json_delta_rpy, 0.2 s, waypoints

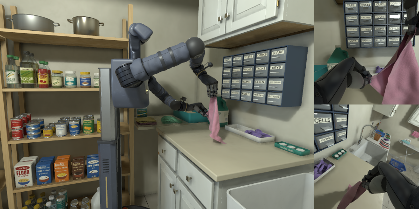R 529 34 1201, 24 14 -96, 49 -87 -1, 0, tips 16 41 125, 21 51 126, 4 46 125, -13 47 122, -27 49 109. L 511 154 1060, 75 -26 -61, -62 -59 -52, 0, tips 14 -39 125, 22 -51 126, 4 -48 126, -12 -47 122, -27 -49 110. Base. Camera 288 -1078 1286, -9 99 -13, 100 10 1

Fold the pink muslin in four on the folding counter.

{"right": {"position": {"x": -10.4, "y": -5.7, "z": -7.7}, "rotation": {"roll": 0.4, "pitch": -0.2, "yaw": 14.0}, "thumb": {"thumb_x": 0.6, "thumb_y": 15.7, "thumb_z": -5.9}, "index": {"index_x": -1.5, "index_y": -12.2, "index_z": -4.0}, "middle": {"middle_x": 0.4, "middle_y": -3.3, "middle_z": -1.8}, "ring": {"ring_x": 0.0, "ring_y": 0.9, "ring_z": -0.4}, "little": {"little_x": -0.2, "little_y": 0.2, "little_z": 0.0}}, "left": {"position": {"x": -9.6, "y": 23.1, "z": 21.2}, "rotation": {"roll": 2.0, "pitch": 8.5, "yaw": -6.8}, "thumb": {"thumb_x": 2.5, "thumb_y": -18.3, "thumb_z": -6.4}, "index": {"index_x": -1.4, "index_y": 10.7, "index_z": -3.6}, "middle": {"middle_x": 0.3, "middle_y": 5.5, "middle_z": -2.9}, "ring": {"ring_x": 0.0, "ring_y": 0.1, "ring_z": 0.0}, "little": {"little_x": -0.5, "little_y": -0.4, "little_z": 0.0}}, "base": {"forward": -0.1, "left": 0.0, "turn_left": 0.0}}
